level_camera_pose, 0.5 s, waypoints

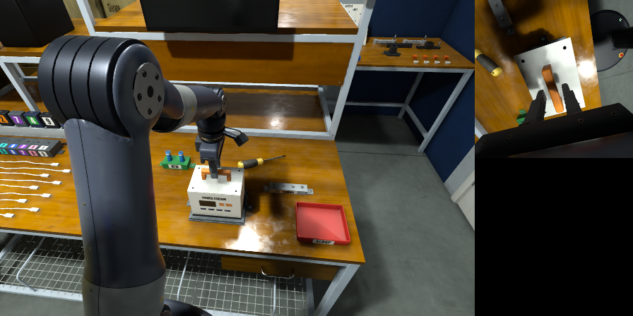R -77 534 523, -1 100 -1, -12 -1 -99, 32. Base. Camera 710, -2 68 73, 100 3 0
R481633381499600499488499401032 B500500500

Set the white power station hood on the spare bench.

R481638381499600499488499401032
